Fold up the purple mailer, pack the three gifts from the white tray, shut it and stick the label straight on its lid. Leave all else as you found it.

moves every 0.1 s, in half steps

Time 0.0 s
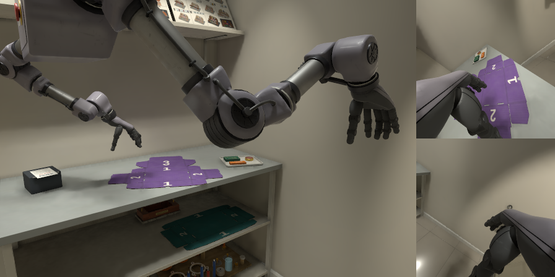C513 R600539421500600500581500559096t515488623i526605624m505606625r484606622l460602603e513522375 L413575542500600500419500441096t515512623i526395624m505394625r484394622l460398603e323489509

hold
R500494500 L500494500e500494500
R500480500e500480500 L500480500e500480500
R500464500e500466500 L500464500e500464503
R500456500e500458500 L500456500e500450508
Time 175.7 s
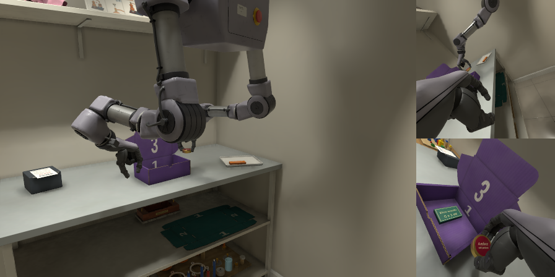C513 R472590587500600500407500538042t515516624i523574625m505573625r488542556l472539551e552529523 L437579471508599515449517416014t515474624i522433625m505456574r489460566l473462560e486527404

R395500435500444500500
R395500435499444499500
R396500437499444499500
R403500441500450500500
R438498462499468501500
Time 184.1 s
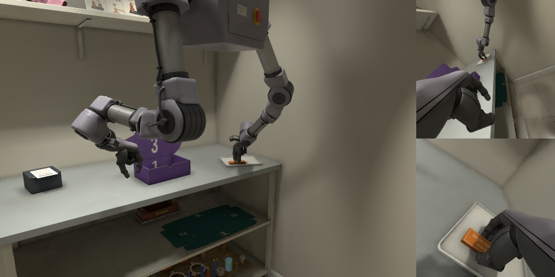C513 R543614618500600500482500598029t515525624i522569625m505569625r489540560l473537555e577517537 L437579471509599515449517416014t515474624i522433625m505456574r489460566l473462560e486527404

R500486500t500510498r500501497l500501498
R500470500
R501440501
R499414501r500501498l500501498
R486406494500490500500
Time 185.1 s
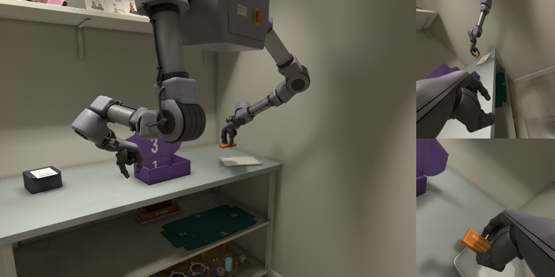C513 R526588611501600500446500584029t515525624i522569625m505569625r488542556l472539551e593504540 L437580471509599515449517416014t515474624i522433625m505456574r489460566l473462560e486527404

R416500465499442501500
R414502464500442500500
R416502462500442500500
R416502462500440500500
R417500464500440500500
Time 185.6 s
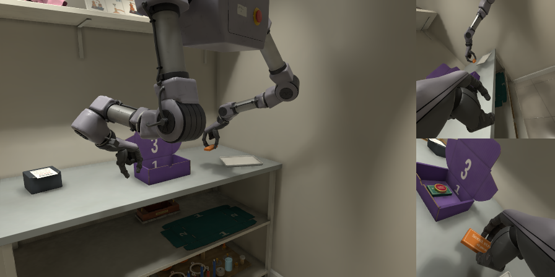C513 R503589601500600501410500544029t515525624i522569625m505569625r488542556l472539551e582513540 L438579471509599515449517416014t515474624i522433625m505456574r489460566l473462560e486527404

R413500462497442500500
R414502464497442500500
R416502462500442500500
R416500462500440500500
R416502462499442499500
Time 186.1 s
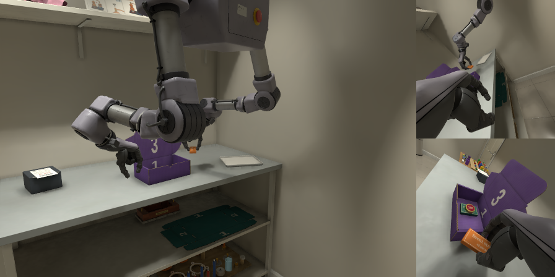C513 R480589590500600501401500490029t515525624i522569625m505569625r488542556l472539551e561523541 L437579471509599515449517416014t515474624i522433625m505456574r489460566l473462560e486527404

R416500465500442500500
R413500462500440500500
R416502462499442499500
R423502467499446499500
R451500478500466500500t502510498r500501500l500501500
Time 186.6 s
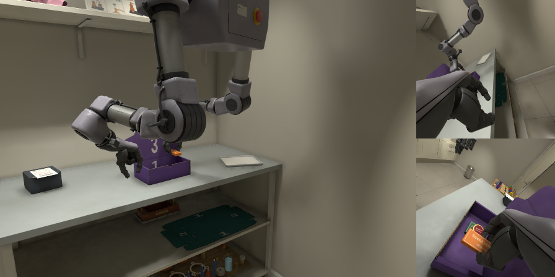C513 R457590580500600500420500440029t515525624i522569625m505569625r488542556l472539551e529526541 L437579471508599515449517416014t515474624i522433625m505456574r489460566l473462560e486527404

R485498493500488500500
hold
R501500501
R497506500
R497530500
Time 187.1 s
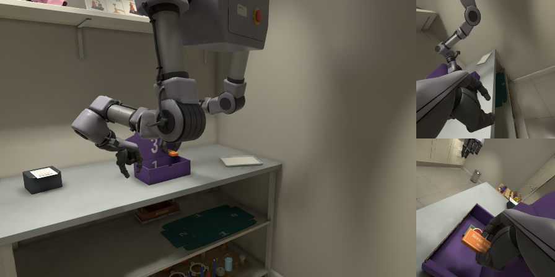C513 R455590579500600500423500436029t515524624i522569625m505569625r488543556l472540551e526526541 L437579471509599515449517416014t515474624i522433625m505456574r489460566l473462560e486527404

R496556501
R499568501
R499570501
R500566500
R500558500
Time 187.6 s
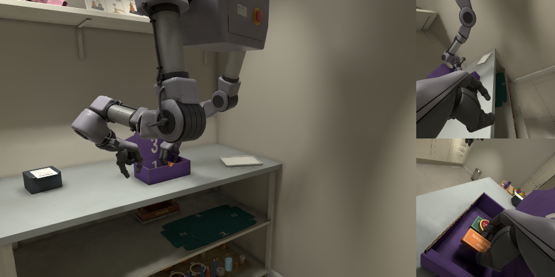C513 R455607579500600500423500436029t515524624i522569625m505569625r488543556l472540551e518524543 L437579471509599515449517416014t515474624i522433625m505456574r489460566l473462560e486527404

R500544500
R500528500
R500514500
hold
hold
Rt500508499i500496499m500496499
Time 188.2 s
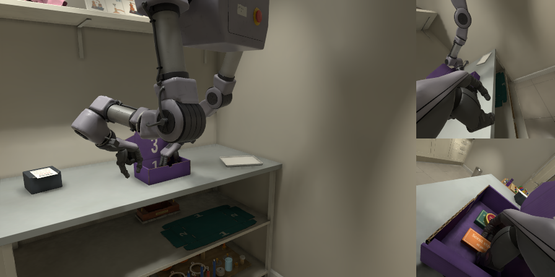C513 R455614579500600500423500436029t515524624i522569625m505569625r488543556l472540551e513521546 L437579471509599515449517416014t515474624i522433625m505456574r489460566l473462560e486527404

Rt500503500i500499500m500499500
Rt500499500i500501500m500501500
hold
Ri500501500m500501500
Rt500499500i500501500m500501500
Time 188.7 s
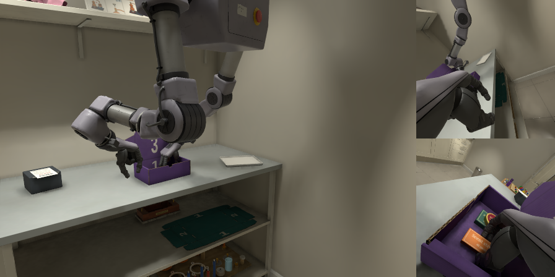C513 R455614579500600500423500436033t515523624i523570625m505570625r488543556l472540551e513522546 L437579471509599515449517416014t515474624i522433625m505456574r489460566l473462560e486527404

Rt500497500i500503500m500503500
Rt500496500i500504500m500504500
Rt500497500
Rt500499500
R500498500
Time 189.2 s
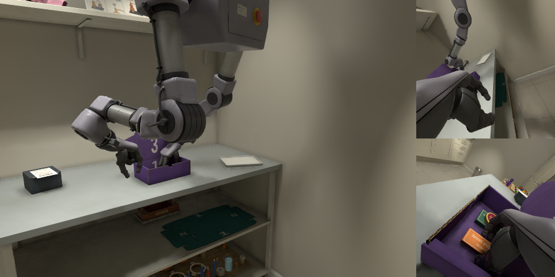C513 R455614579500600500423500436040t515519624i523575625m505574625r488543556l472540551e513522546 L437579471509599515449517416014t515474624i522433625m505456574r489460566l473462560e486527404

R500488500m500501500
R500472500r500499502l500499502
R501448501r500499505l500499504
R500428500r500499505l501498505
R500416500t500499500r500499506l500498505
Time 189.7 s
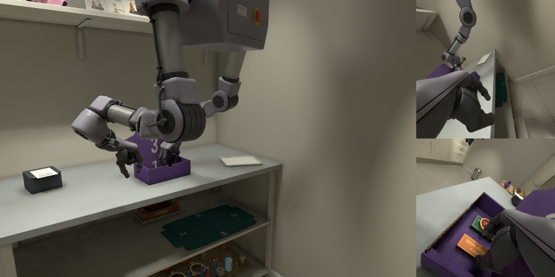C513 R455603580500600500423500436040t515519624i523575625m505575625r488542560l473539555e520525542 L437579471509598515449517416014t515474624i522433625m505456574r489460566l473462560e486527404

R506420494499498501500r500499505l500499504
R532438466494492508500r500499504l500500503
R563462436488484517500
R580474419486480520500
R580474419484480521500
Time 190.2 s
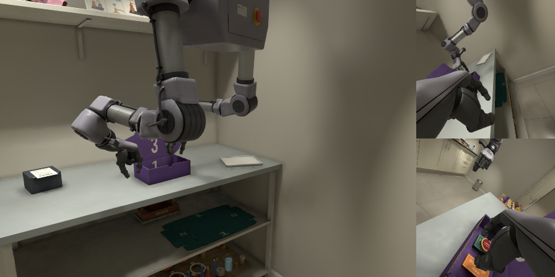C513 R466588568490599494430489429041t515518624i523575625m505575625r489540565l473538559e542528536 L438580471509598515449517416014t515474624i522433625m505456574r489460566l473462560e486527404

R576472423484480521500
R579474420486478520500
R579474420487480521500
R572476424486480520500
R544486454490488513500
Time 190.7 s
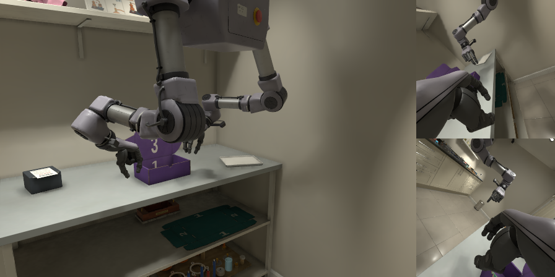C513 R486581546475595480449469420041t515518624i523575625m505575625r489540566l473538559e570521533 L438580471509598515449517416014t515474624i522433625m505456574r489460566l473462560e486527404

R513494485494496506500
hold
hold
Ri500501500
Rt500497501i501505501m500496498
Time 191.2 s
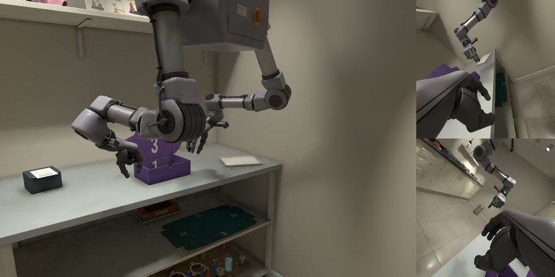C513 R487580544473593477451466420042t515518624i523575625m505575625r489540566l473538559e573520533 L437579471509599515449517416014t515474624i522433625m505456574r489460566l473462560e486527404

Rt500488502i502514502m500483488
Rt500478500i502521501m500471468
Rt500475498i502522498m500476459
Rt500482497i501515497m500488466
Rm500498486
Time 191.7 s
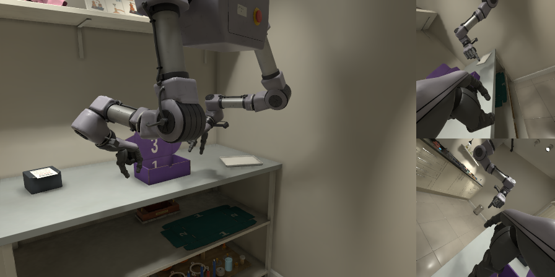C513 R487580544473593477451466420069t515490624i526603625m505544579r489540566l473538559e573520533 L437579471509599515449517416014t515474624i522433625m505456574r489460566l473462560e486527404

Rm500499494
Rm500500496
hold
R500496500 L500496500
R500484500e500484500 L500484500e500484500
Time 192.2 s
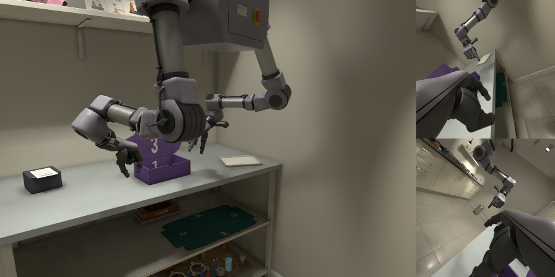C513 R487579544473593477451466420071t515488623i526605625m505544574r489540566l473538559e573520533 L437579471509599515449517416014t515474624i522433625m505456574r489460566l473462560e486527404

R500468500e500466500 L500466500e500466500
R500456500e501456501 L500454500e500456500
R500452500e503456503 L500454500e500458500
R500456500e501458501 L500458500e500458500
R500468500e496462496 L500468500e499460501
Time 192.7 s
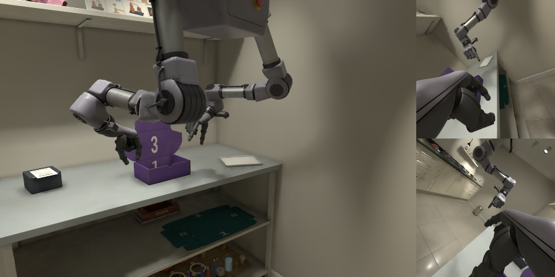C513 R487568544473593477451466420071t515488623i526605625m505544574r489540566l473538559e573509533 L437567471509599515449517416014t515474624i522433625m505456574r489460566l473462560e486517404

Re496480496 Le499476501
R500498500 L500498500
hold
hold
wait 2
B502499499
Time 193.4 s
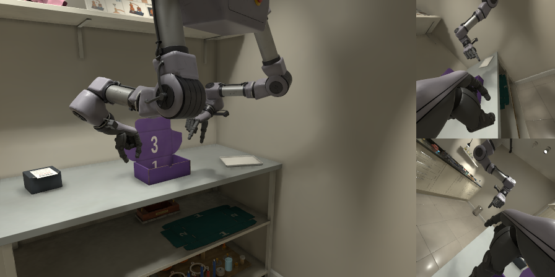C513 R487567544473593477451466420071t515488623i526605625m505544574r489540566l473538559e573507533 L437566471509599515449517416014t515474624i522433625m505456574r489460566l473462560e486514404

B510496494
B521490486
B534484477
B543480471
B551476466
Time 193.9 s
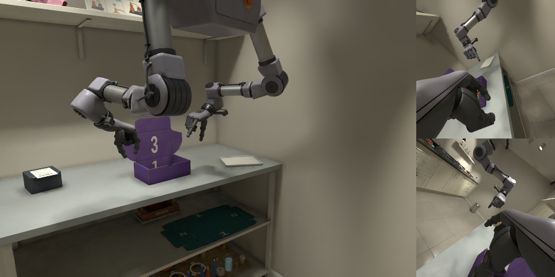C513 R486567558471593479446466423071t515488623i526605625m505544574r489540566l473538559e570507542 L431566488510599514444517419014t515474624i522433625m505456574r489460566l473462560e475514419

B555474463
B555474462
B555474462
B550476466
B542480471
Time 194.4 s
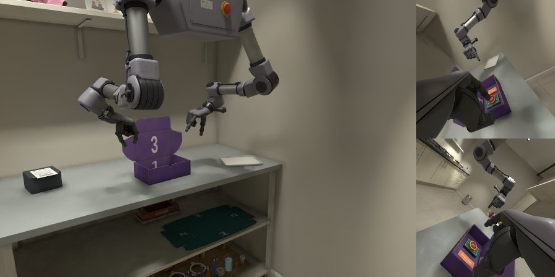C513 R484567590469593483436466431071t515488623i526605625m505544574r489540566l473538559e565507562 L420566529511599513433517428014t515474624i522433625m505456574r489460566l473462560e455514453

B533485478
B521490486
B509495493
hold
hold
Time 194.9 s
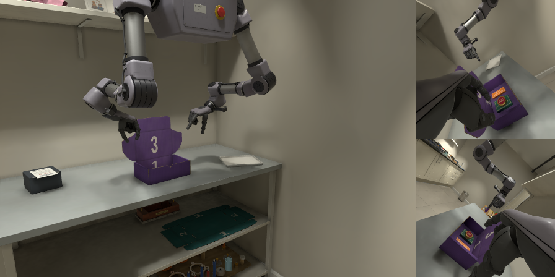C513 R485567601468593484433466434071t515488623i526605625m505544574r489540566l473538559e565507569 L418566543512599512429517431014t515474624i522433625m505456574r489460566l473462560e449514466

hold
hold
hold
hold
hold
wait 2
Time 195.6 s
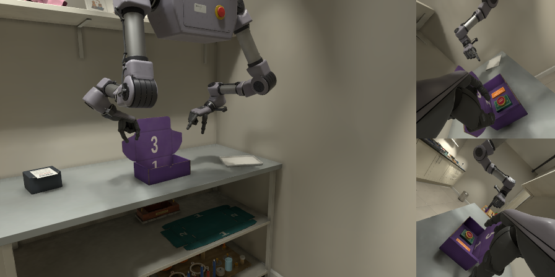C513 R485567601468593484433466434071t515488623i526605625m505544574r489540566l473538559e565507569 L418566542512599512430517431014t515474624i522433625m505456574r489460566l473462560e449514466

R469484502491484511500t500506501i499494501 L491492511513514490500t500503500i500498500
R438468508483466520500t500510501i499491501 L480482522526528481500t500507500i501494500
R415464519481464524500t500512501i499489501 L467476529530532479500t500509500i501491500
R418472524483468520500t500511500i499490500 L471478531530534476500t500511500i501490500
R426486533490480510500t500510500i499490500 L473482538530532476500i501492500
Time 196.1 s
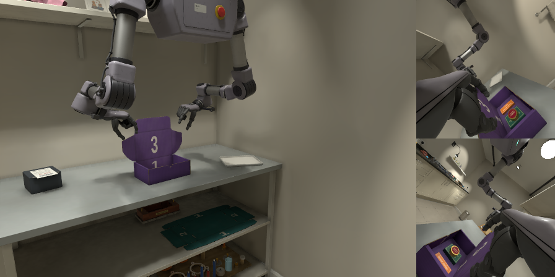C513 R467560604460584463458447426048t515503624i524590626m505544574r489540566l473538559e543513579 L414561549534590528420543458031t515485624i523422626m505456574r489460566l473462560e431515468

R434498539496492504500t500506500i499490500 L464484549527528479500
R461504526t500506500i500495500 L464492560517520486500
Rt500505500i500495500 L468500562
Rt500504500 L483504539501502499500
Rt500504500i500495500 L493502513
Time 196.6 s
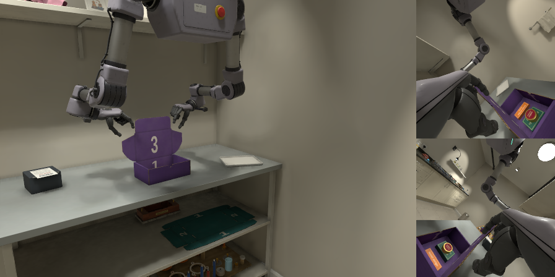C513 R460560608460583461460446426036t515511624i524581626m505544574r489540566l473538559e531514584 L407560563545583533420554473035t515487624i524419626m505456574r489460566l473462560e418515487

Rt501516498i499483497m500500498r500500498l500500498
R500500500t500501500i500501500m500500501r500500501l500500501
Rt500496500m500500501l500500501
Ri501509501
hold
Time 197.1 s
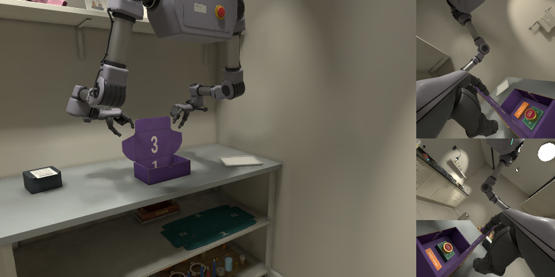C513 R460560608460583461460446426034t515512624i524580626m505544574r489540566l473538560e531514584 L407560562544583533420554472035t515487624i524419626m505456574r489460566l473462560e418515487

hold
L499500499
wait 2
R501500499
R499508496 L504514501
R494524491501500501500 L510536504501500501500
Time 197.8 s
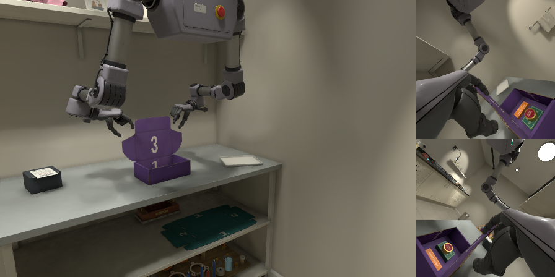C513 R460561608460583461460446426034t515512624i524580626m505544574r489540566l473538560e531514584 L407561562544583533420553472035t515488624i524419626m505456574r489460566l473462560e418515487

R492536489 L514550509
R492536489501502501500 L514548511
R492532491 L511534509500488500500
R492530491 L508514500500466500500
R494522491500512500500 L507504487500448500500
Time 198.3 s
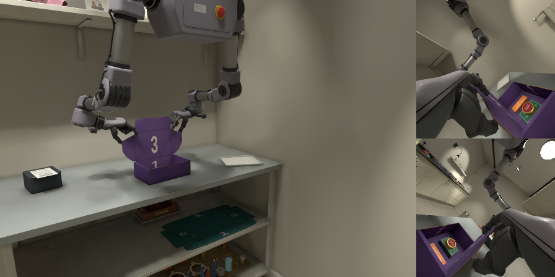C513 R458570605459583462460446426034t515512624i524580626m505544574r489540566l473538560e527515582 L410571565540583538424554464035t515488624i524419626m505456574r489460566l473462560e423516487

R502510490500536500500 L512500483501440499500
R510502493500546500500 L516500485503446500500
R510500490500542500500 L514500489503456500500
R504498493499534501500 L509498494501464499500
R506498492499530501500 L510498496501468499500t502500501
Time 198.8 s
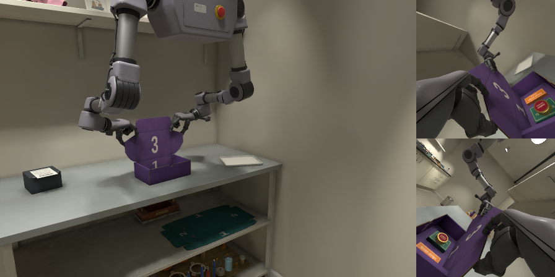C513 R459571604449583477437446444035t515512624i523580626m505544574r489540566l473538560e541515571 L412571562520583552447554435035t514488624i524420625m505456574r489460566l473462560e436514467

R509500492501530501500 L514500495501464499500
R507500490501532501500 L520502495501456499500
R504500490499532501500t501501501 L523502495501452499500t503500500
R504500490499530501500i500501500 L525502497503452500500
R502502487500536503500 L525500500501458501500
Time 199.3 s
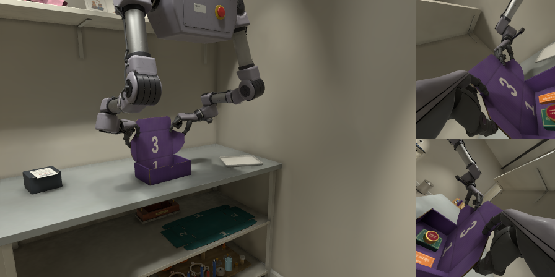C513 R460571602444583492425446463035t514512625i523580626m505544574r489540566l473538560e551513560 L415571561499582557477556420035t514488625i523420625m505456574r489460566l473462560e456510459

R502502482500546503500 L528500503500470500500
R499502476499550501500t502501500i500502500 L528500506500482500500
R497502475499548501500 L525500509
R495502474500542500500 L525500512501500499500t503499500
R492500474500530500500i500503501 L522502512501504499500
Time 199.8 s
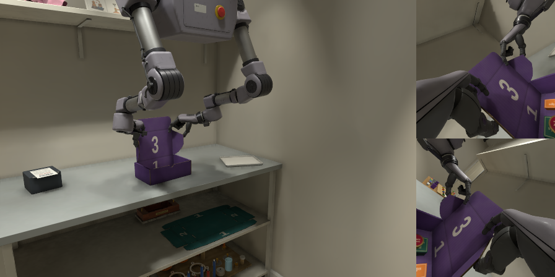C513 R460571597445582515417445497033t514513625i523579625m505544574r489540566l473538560e553509537 L422571562491582557489556418037t515489624i524419626m505456574r489460566l473462560e470507463

R488500473500518500500 L515502510500504500500t502498500
R486500474 Lt502498500
R483502477500500500500t503500500i500503500 Lt501497500
R483502480500496500500
R487500484500496500500t502502499i500499499 L493500496500498500500
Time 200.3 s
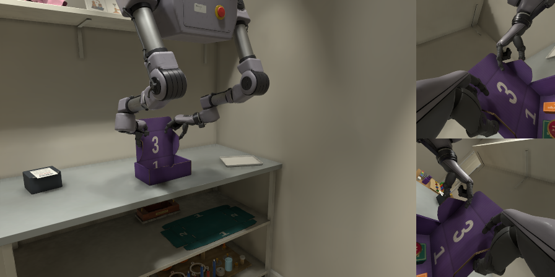C513 R457571591446582519417445502036t515511625i524582626m505544574r489540566l473538560e547508528 L424571564491582557487556418036t516489624i524419626m505456574r489460566l473462560e471507464

Rt501511499i499489499m500500498r500500498l500500498 L479498490500492500500
Rt502521497i499479496m500500497r500500497 L469500485500498500500
Rt500499500i500502500m500500501r500499500l500500501 L466500488500514500500
R503500509499502501500t500492501m500500502r500500502l500500501 L465500493500532500500t500498500
R513500519499506501500t500487501r500500502l500500501 L470498498500548500500
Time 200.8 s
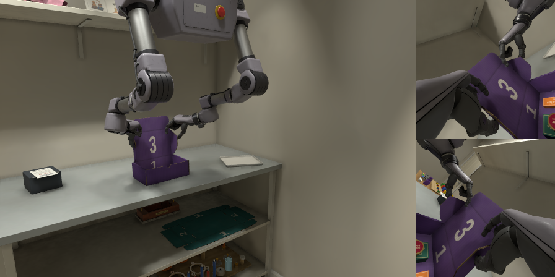C513 R456571591446582518417444502030t514515624i523577625m505543574r489540566l473538559e547508528 L417571561497582557480555419035t516487624i524419626m505456574r489460566l473462560e459510460

R519500529500502500500t501494500 L479498501500542500500
R517500531501486499500 L489500500500522500500
R515500533501468499500 Lt500501500
R510500530501454499500t501501500
R504500521500458500500t500503500 Lt499502500
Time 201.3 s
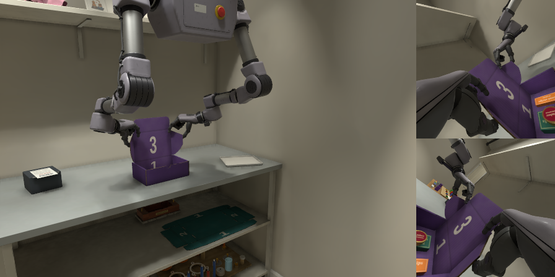C513 R460571598444582508418445486038t515509624i524580625m505544574r489540566l473538559e554510544 L415571561508582557464555425034t516487624i524419626m505456574r489460566l473462560e448512460

R500498511500478500500
hold
hold
hold
hold
R504474499 L501474496
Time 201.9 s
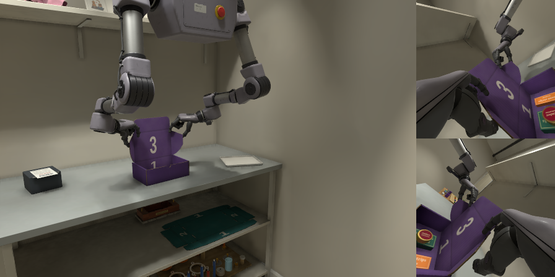C513 R460571599443582503419445478035t515512624i524580625m505544574r489540566l473538559e554511550 L414571561508582557464555425035t515488624i524419626m505456574r489460566l473462560e448512460

R510450502497500500500 L497450491499500499500
R517452514484504496500 L483452486492496486500
R521466530469508491500 L466466485486490472500
R519484543459512487500 L453484490481486463500
R519500548452516485500 L451500490476484456500
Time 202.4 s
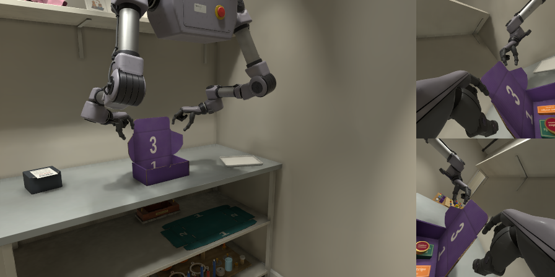C513 R465562604448585489415447493035t515512624i524580625m505544574r489540566l473538559e561509557 L409562557519585549479553418035t515488624i524419626m505456574r489460566l473462560e441510455

R516510548449516485500 L449508491477484453500
R514514545449516485500 L452512494477484453500
R504520538451516484500 L462520504477484453500
R494526528451516484500 L474526511477484453500
R484532521451516484500 L481532518474484453500
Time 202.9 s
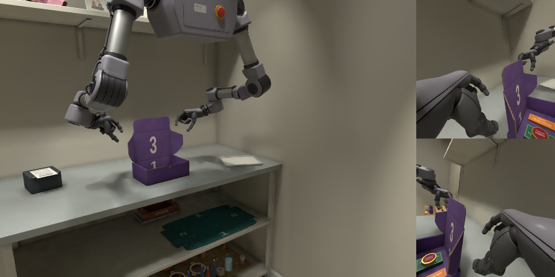C513 R467566614456579457411465528035t515512624i524580625m505544574r489540566l473538559e558510570 L399566557550578536512535407035t515488624i524419626m505456574r489460566l473462560e427511460

R476538515449516482500 L488538525474484453500
R473540510449516482500 L495540530477484453500
R475538503455514485500 L503538525478486457500
R478528477466510488500 L525530517483490469500
R484516457482506493500 L544516510490494484500
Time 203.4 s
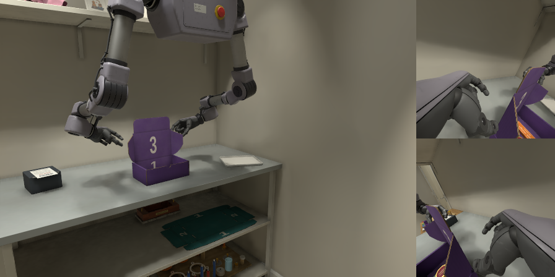C513 R461575614458560432413494549035t515512624i524580625m505544574r489540566l473538559e543514575 L400575563575560530533506406035t515488624i524419626m505456574r489460566l473462560e424515474

R493508465492504497500 L537508500494496494500
L514502500
L499498501500500500500
hold
R500502497
